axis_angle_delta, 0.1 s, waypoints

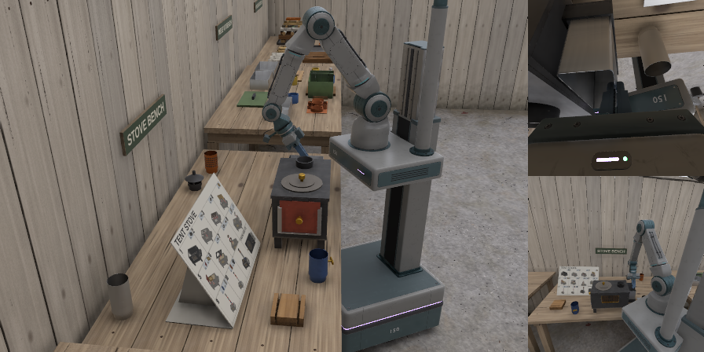R 319 -28 851, -51 27 -82, -48 -88 0, 3. Base. Camera 1087 1587 1625, -31 -85 -43, -94 35 -2

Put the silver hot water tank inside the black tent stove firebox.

position: 0.0 0.0 -0.7; rotation: 0.97 -0.24 -0.06 0.5; gripper: 0.0
base: 0.0 0.0 0.0
